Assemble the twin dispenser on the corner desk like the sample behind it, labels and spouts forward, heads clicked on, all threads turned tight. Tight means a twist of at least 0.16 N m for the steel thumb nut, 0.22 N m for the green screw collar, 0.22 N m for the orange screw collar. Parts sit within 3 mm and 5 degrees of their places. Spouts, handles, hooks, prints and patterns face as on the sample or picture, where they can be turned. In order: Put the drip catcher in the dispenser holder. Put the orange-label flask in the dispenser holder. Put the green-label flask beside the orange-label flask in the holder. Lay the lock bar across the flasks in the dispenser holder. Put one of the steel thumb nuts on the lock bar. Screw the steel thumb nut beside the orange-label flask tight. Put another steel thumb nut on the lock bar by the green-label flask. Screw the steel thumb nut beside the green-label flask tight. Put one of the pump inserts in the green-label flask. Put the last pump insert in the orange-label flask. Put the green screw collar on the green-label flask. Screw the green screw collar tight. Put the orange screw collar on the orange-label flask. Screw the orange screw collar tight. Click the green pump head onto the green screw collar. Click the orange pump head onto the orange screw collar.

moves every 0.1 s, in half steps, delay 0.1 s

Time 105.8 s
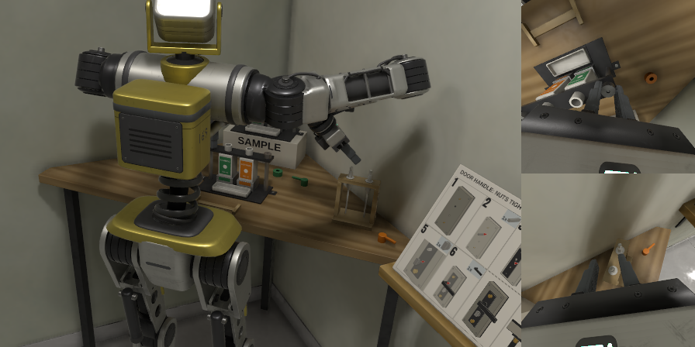C527 R569661605568572512518500402036e583589560 L466679656500600500449500586023e396622636

L500500500499590502500e501480507
L498500499500570500500
L500500500500542500500
hold
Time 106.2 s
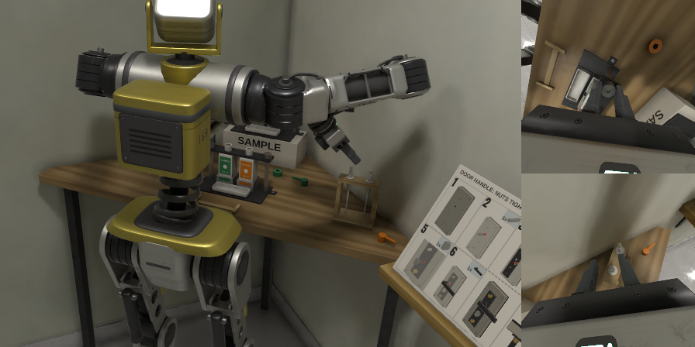C527 R569661605568572512518500402036e583589560 L466679656500600500510500600023e396619637

hold
hold
R501516498 L500498500500504500514
R501534498
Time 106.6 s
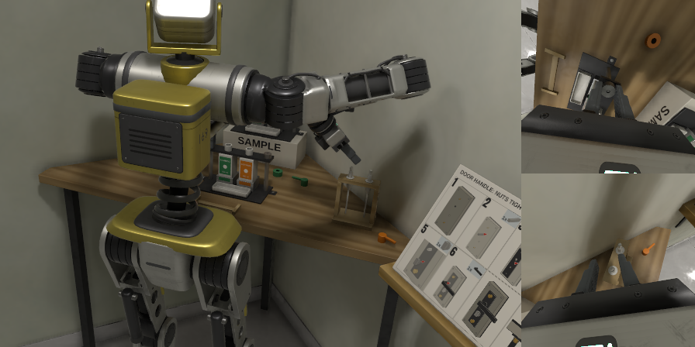C527 R569661605568572512518500402036e583589560 L466679656500600500516500599022e396619637

R501540498
R498538499
R500534500501500498500
R500530500
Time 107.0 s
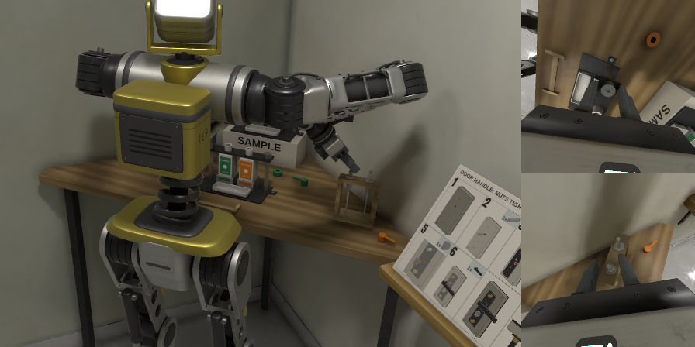C527 R569668605568572512518500402036e582593562 L466679656500600500517500599036e396619637

R500518500
hold
hold
R500500500500500500464
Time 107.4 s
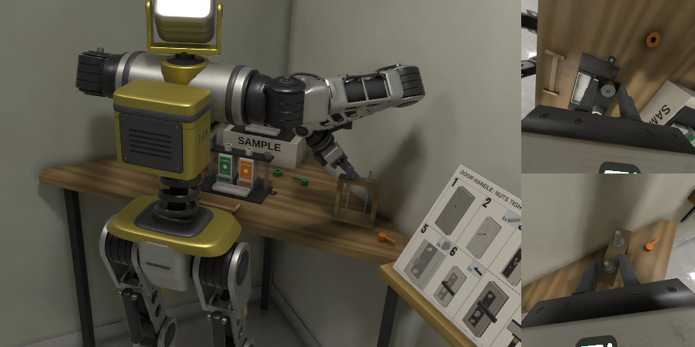C527 R569673605569571513518500402036e582595564 L466679656500600500517500598036e396619637

R500502500
hold
hold
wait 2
R500480500 L500500500500524500500
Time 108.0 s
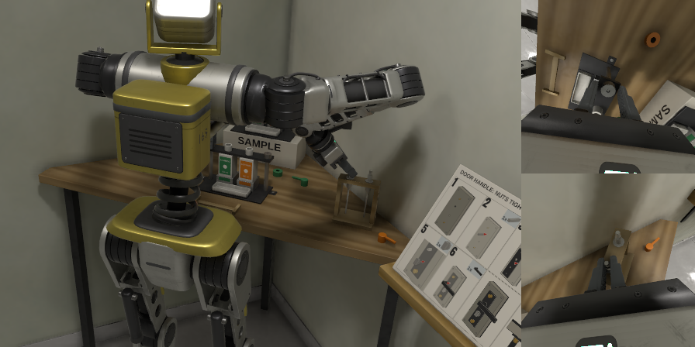C527 R569673605569571512518500402009e582595564 L466679656500600500517500598036e396619637

R500458500 L500500500500548500500
R500434500 L500500500500556500500
R500420500e506458476 L500496500500554500500
R500414500 L500484500500534500500
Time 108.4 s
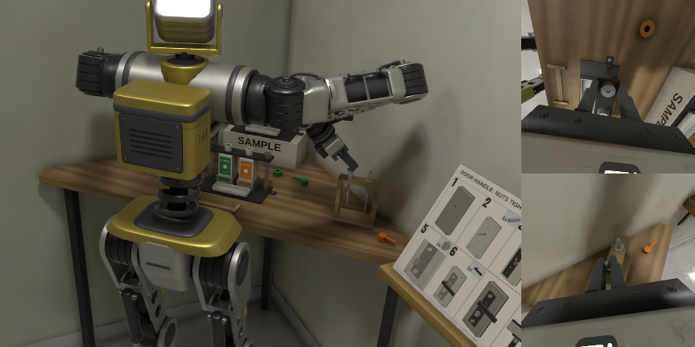C527 R569665605569572513518500402009e583592561 L466679656500600500544500590036e396618637

R500416500 L500472500502514501500
R500424500 L497470501504510505500
R499436502498498499500 L492476503508514511500
R492454507498488499500 L485482503512520515500
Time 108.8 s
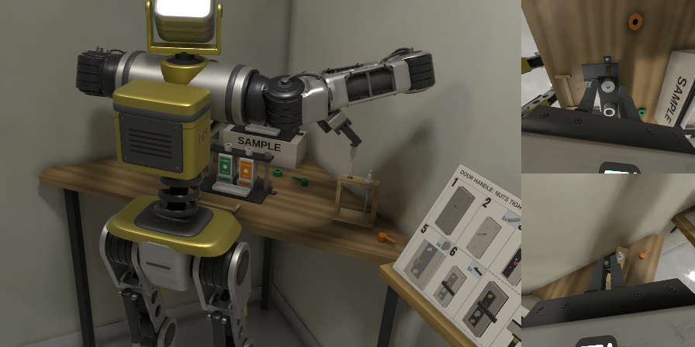C527 R568649605569572513518500402009e584584555 L466675656499600501559500581036e396616638

R479470514500478500500 L480486503516526517524
R456480527500470500500 L474490502517528516500
R434484540500466500500e479476543 L470494502517526516500
R416490548500466500500e467474566 L464498504517526516500
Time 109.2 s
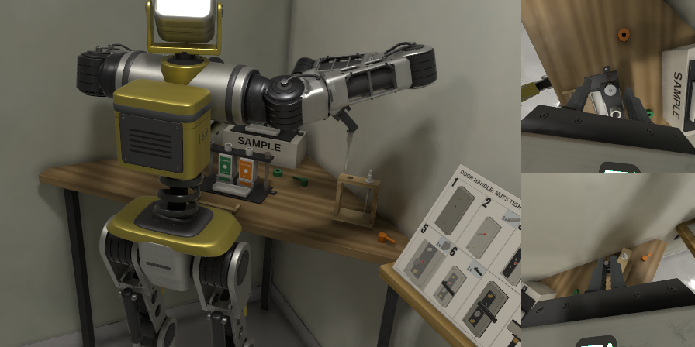C527 R565639607567572520529500404009e583580555 L462671656489599512572500570059e397612639

R407496553500468500500e459478578 L462500503519526515500
R405500552500470500500e451484580 L461504502520526513500
R403500551500470500500 L460506504520526513500
R402502552502472501500 L458508503519526510500
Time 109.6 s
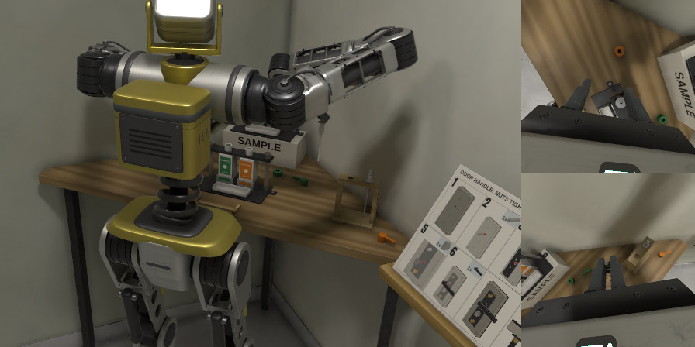C527 R544637619559571537554499416009e574575571 L453671657482594530585500552060e392610638

R402504552501474503500 L459508501520528508500
R402504552500472500500 L459508501522528509500
R403504551500472500500 L461508502522526509500
R405504552502472501500e434496549 L462510500521526507500
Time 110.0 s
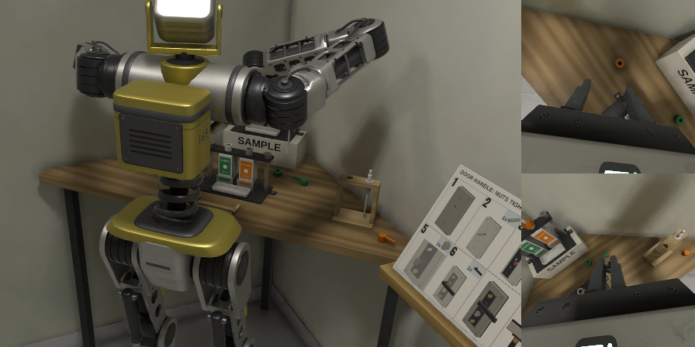C527 R525638629551572547568499427009e561575586 L445672657483587546593500536060e383609636

R405506552502472501500e436500543 L462510498522526505500
R403504551500472500500 L464510499523526503500
R403506551499472502500 L466508500523526503500
R408508551500470500500 L466508500522526500500
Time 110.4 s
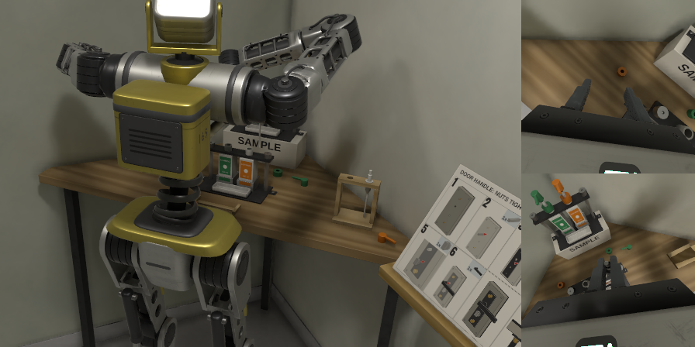C527 R501639641539571558584499445009e546575596 L436675657491575565599500514060e374609632

R416510548502472501500 L469506499522526500500
R433508537502478501500 L476504499518522500500
R456506524500484500500 L485502499513516500500
R477502513 L492500498507508499500
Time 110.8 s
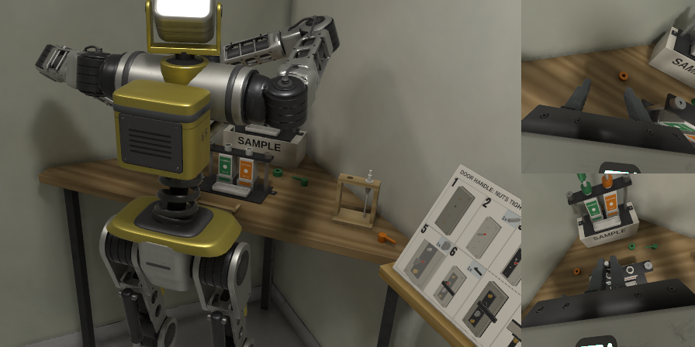C527 R484641650528571564592499461009e535578602 L430676657502565576600500497060e363610625

hold
L500500500
hold
hold
hold
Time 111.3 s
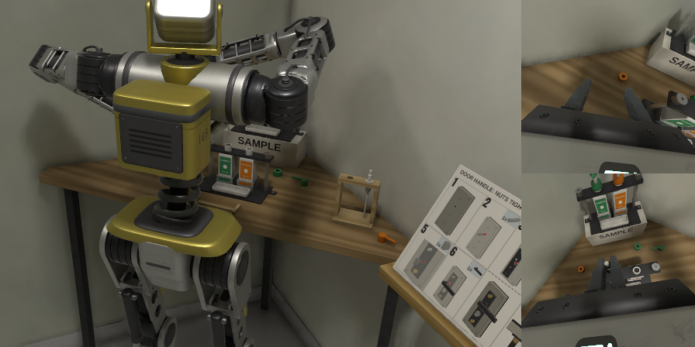C527 R480641653525571565594499466009e533579603 L428676657507562578600500492060e361610623

R500522500502498501500
R500546500
R500566500
R500574500
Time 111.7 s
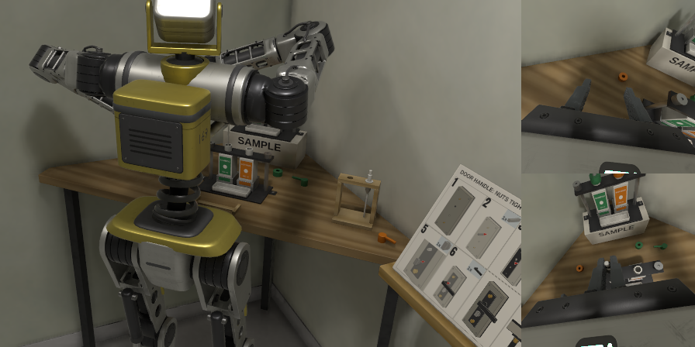C527 R480648653524571566594500466009e533582603 L428676657506562578600500492060e361610623

R500570500e484536509
R500558500
R500544500
R500536500
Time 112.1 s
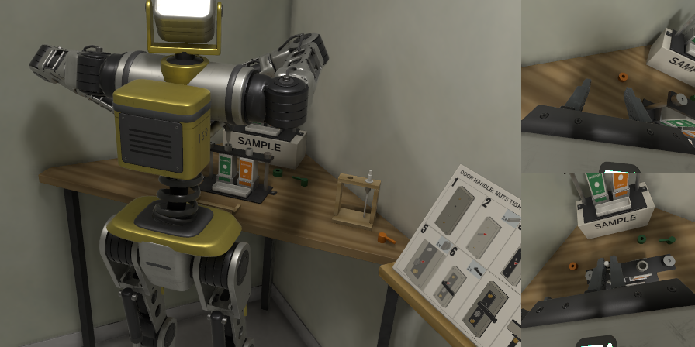C527 R480661653524571566594500466009e530590605 L428676657507562578600500492060e361610623

R500534500
R500536500
R500532500
R500526500500500500517
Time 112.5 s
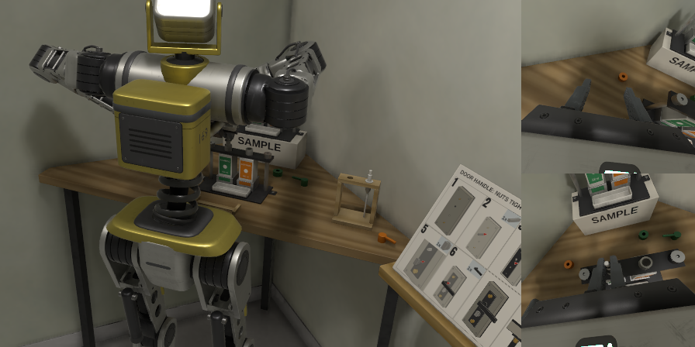C527 R480670653524571566594500466009e529595606 L428676657507562578600500492060e361610623

R500514500
hold
R500500500
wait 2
R500482500500502500500
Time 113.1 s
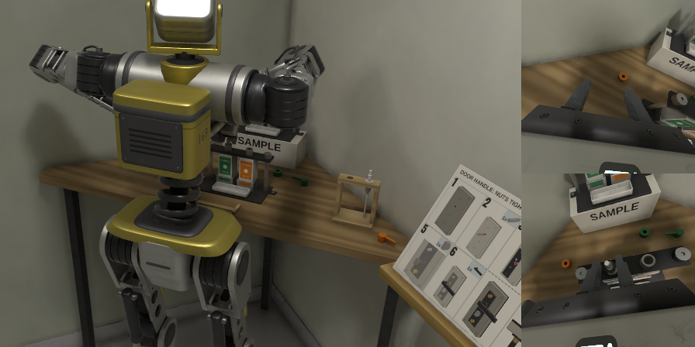C527 R480673653524571566594500466026e528597606 L428676657507562578600500492060e361610623

R503460499500504500500
R512448495500512500500
R526444489502522501510
R549448476503530499500
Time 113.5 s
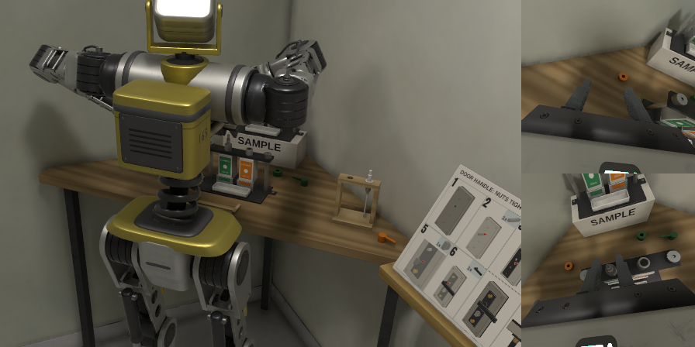C527 R481665652527571565593500462026e530593606 L428676657507562578600500492060e361610623

R572452466504534497500
R588464458503534499500e551472481
R597478454501532498500e555478477
R599490453502530496500e559486474 Le504496505
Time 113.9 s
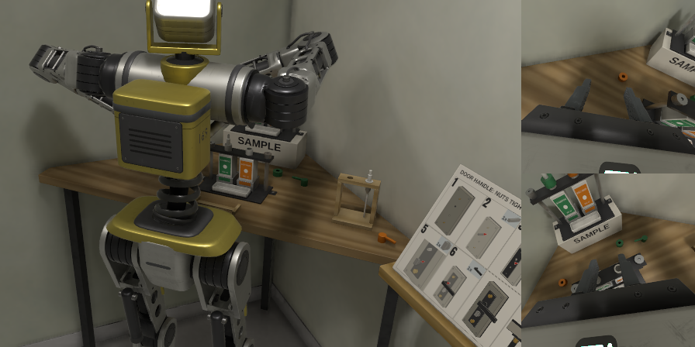C527 R493656647540570560583501444036e537587603 L428676657507562578600500492060e361610623

R600496451502528496500
R599500450501528498500
R600504449501526498500
R597508449501524498500
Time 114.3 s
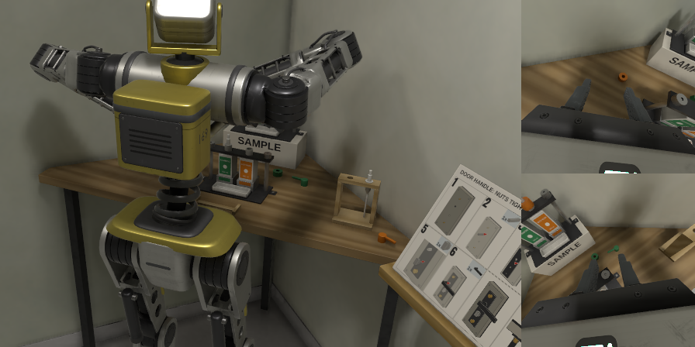C527 R517654635554568549567501426036e551585596 L428676657507562578600500492060e361609624

R597510449499524497500
R597510449499524497500
R597510449501524498500e559498440
R595512448501524498500e553500438
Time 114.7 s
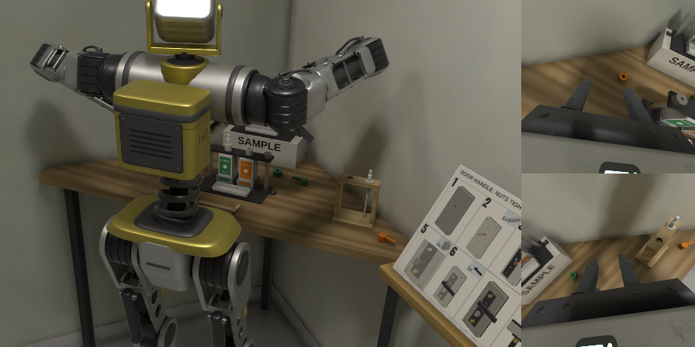C527 R536655625562567540554500416036e566586585 L428676657507562578600500492060e361609624

R595512448501524498500e552500432
R595512448502524496500
R595512448500524496500
R592514447499524497500e540522419
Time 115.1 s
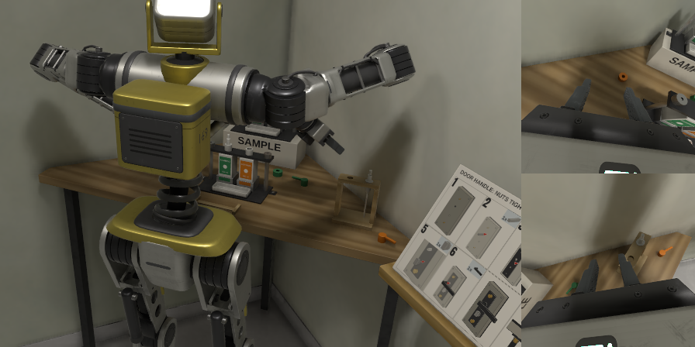C527 R560658613570566528536501407036e577586570 L428676657507562578600500492060e361609624

R585514450501522498500e541534409
R571510460501518498500e530534421
R551506472499514497500e514522451
R525504486
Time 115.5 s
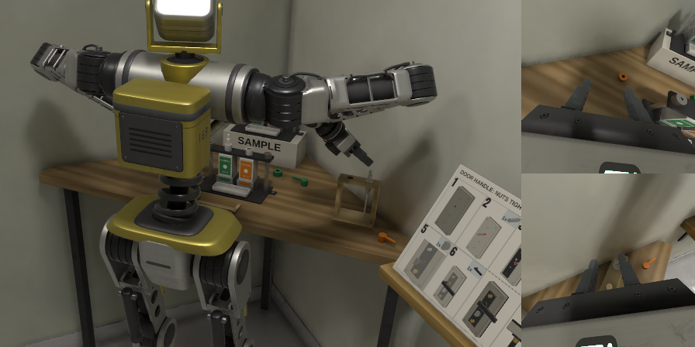C527 R578661602574565516521501402036e586592552 L428676657507562578600500492060e361608624

R506500497500502500500 L499500502
hold
hold
R499516502
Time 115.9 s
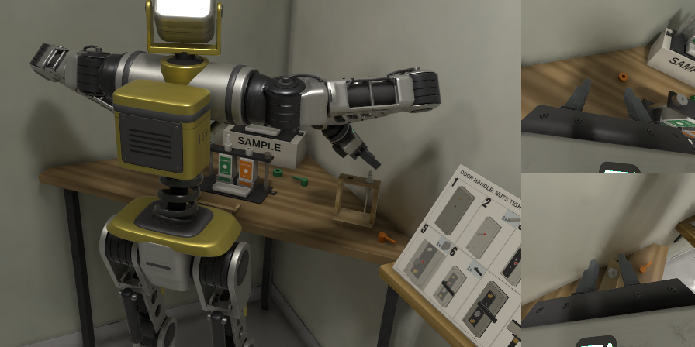C527 R581661600575565513517500402036e587593549 L428676657506562578600500492060e361609624

R499532502
R499540502e499528511
R500538500
R500532500
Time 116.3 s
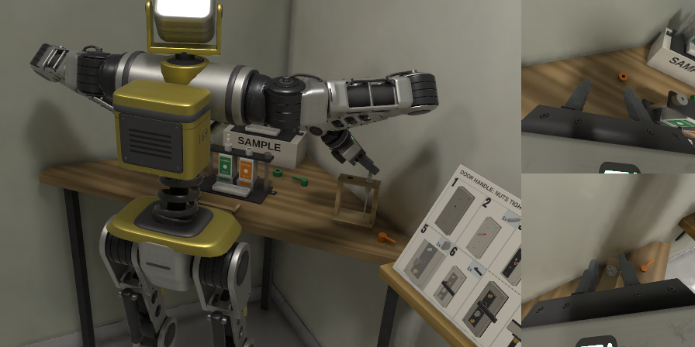C527 R581667601575565513517500402036e586596551 L428676657507562578600500492060e361609624

R500526500501500498464
R498518499
R500508500
hold
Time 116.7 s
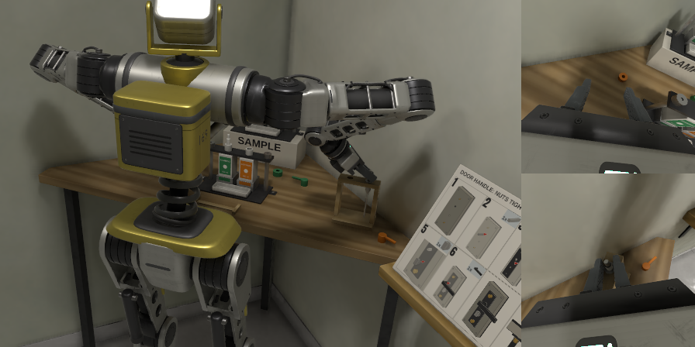C527 R581673601576564513517500401018e586599553 L428676657507562578600500492060e361609624

R500502500499498502500
hold
hold
hold
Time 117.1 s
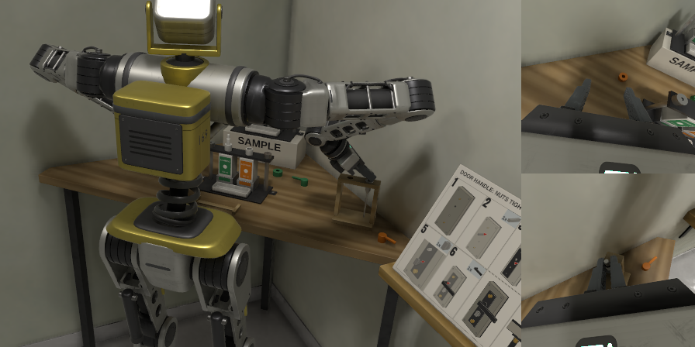C527 R581673601576564514518500402010e586599553 L428676657507562578600500492060e361609624

hold
R500480500
R500456500
R500430500
R498416499
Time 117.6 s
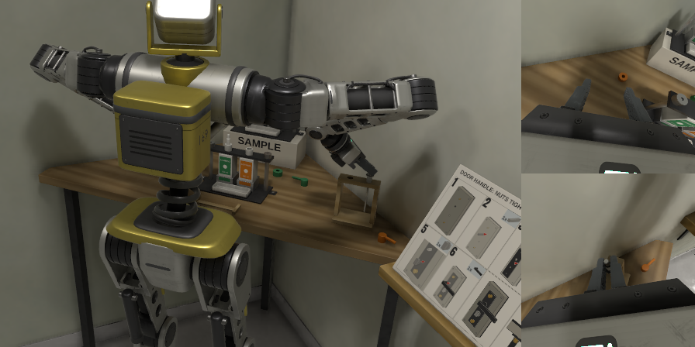C527 R581668601575564514518500402010e586598551 L428676657507562578600500492060e361609624

R500412500
R500414500
R500426500
R498440504501496498500e501476485
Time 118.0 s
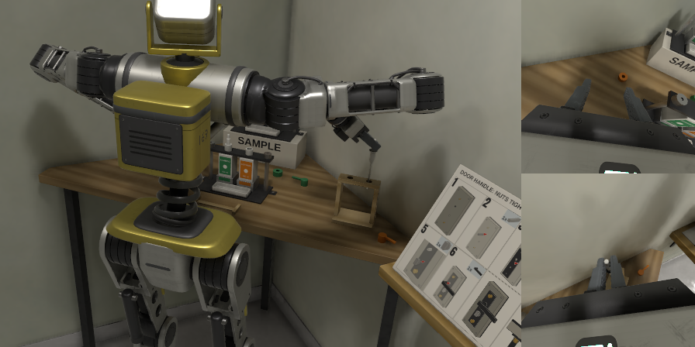C527 R581647601575565514518500402010e587592544 L428676657507562578600500492060e361609624

R485458512501486498500
R466474523500474500500
R439486538500468500500
R418494549500466500500
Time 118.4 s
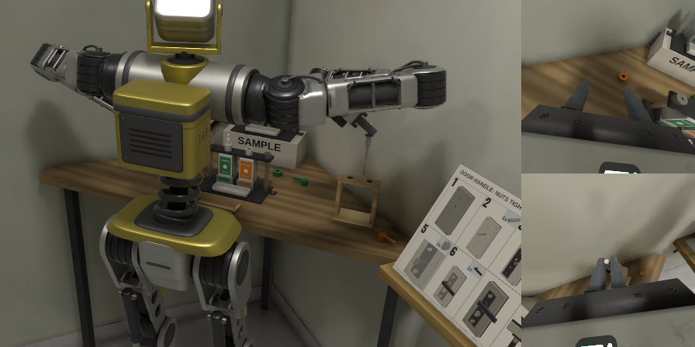C527 R576639604573564524531500405010e587588542 L428676657507562578600500492060e361609624

R403502555500466500500
R400504556500468500500e465482597
R400506556500470500500e461484595
R400506556500470500500e455490589
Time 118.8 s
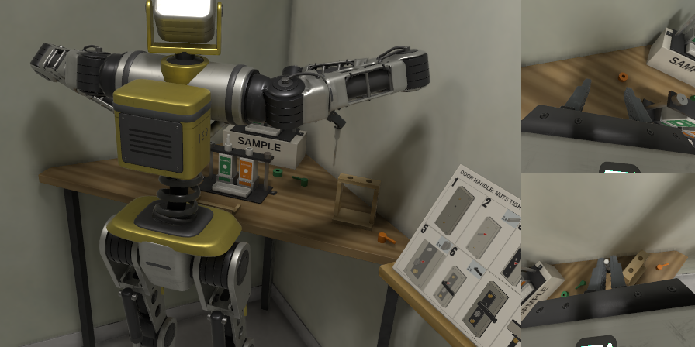C527 R557639614566564539551500414010e582585560 L428676657506562578600500492060e361609624

R399508555499470502500e452494583
R400506553499468502500
R400504553500468500500
R399504555502468501500
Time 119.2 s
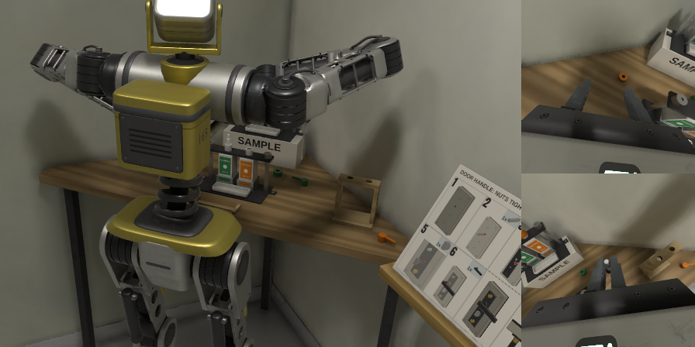C527 R532641628554564555572500430010e571583579 L428676657506562578600500492060e361609624

R399502555502466501500
R400500553500464500500
R403498551500466500500
R409498547500468500500
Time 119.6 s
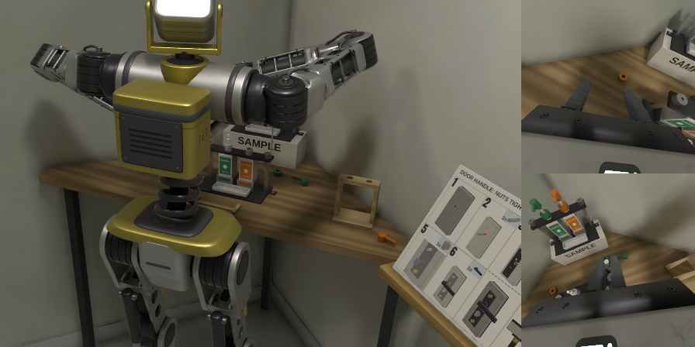C527 R510641639538564566587499450010e558584591 L428676657506562578600500492060e361609624

R429498537500474500500e463496523
R452498527502482501500e475494514
R477498513502490501500
R494500503
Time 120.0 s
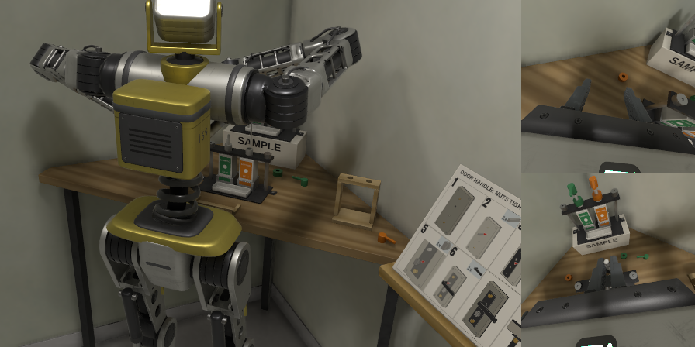C527 R497641646527564572594500465010e550583597 L428676657506562578600500492060e361609624

hold
hold
R503522499
R503546499
R500566500
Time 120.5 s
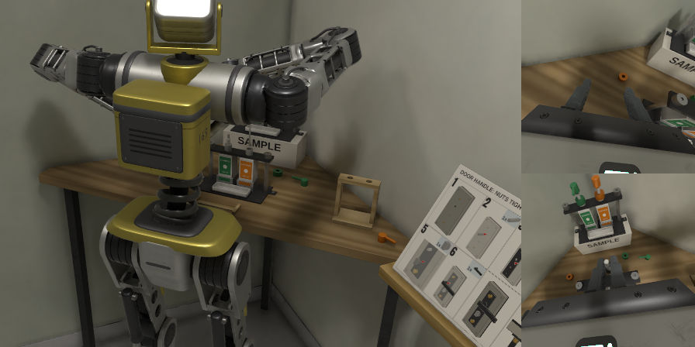C527 R496641647526564573594500466010e549584597 L428676657507562578600500492060e361609624

R500576500
R500574500
R500562500
R498544499
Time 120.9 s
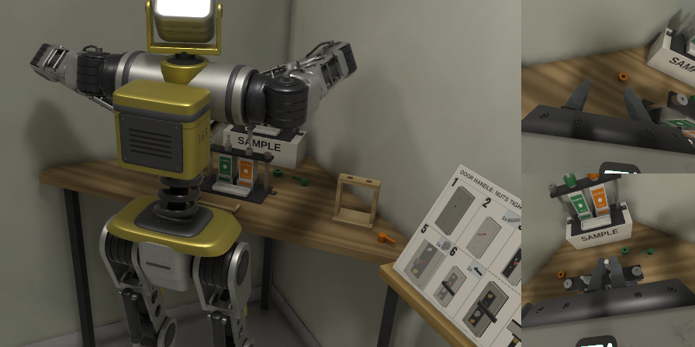C527 R496658647526564572594500466010e547593599 L428676657507562578600500492060e361609624

R500534500
R501534498
R500536500
R500534500
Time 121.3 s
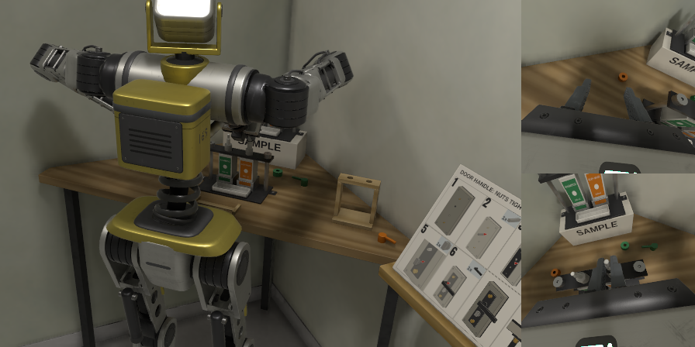C527 R496667647526564572594500466010e546599600 L428676657507562578600500492060e361609624

R500526500500500500516
R500514500
R500504500
hold
